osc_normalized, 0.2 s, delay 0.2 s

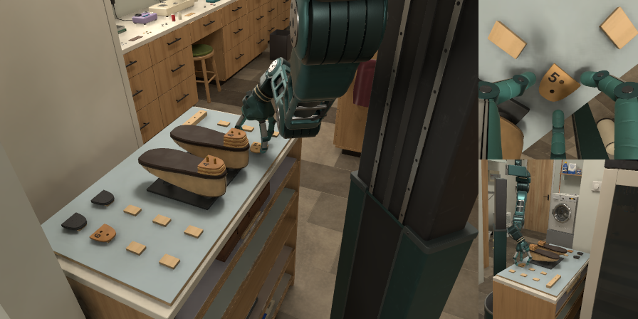R -4 -508 45, 1 1 -100, -82 57 0, 68, tips 0 -42 153, 36 21 153, -37 21 153. Base. Camera 351 427 664, -24 -79 -57, -94 33 -5

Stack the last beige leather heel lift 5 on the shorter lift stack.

[0.005, 0.003, -0.051, 0.000, 0.000, 0.000, 0.14, 0.000, 0.020, 0.001, -0.018, -0.010, 0.000, 0.018, -0.010, 0.000, 0.000, 0.000, 0.000]
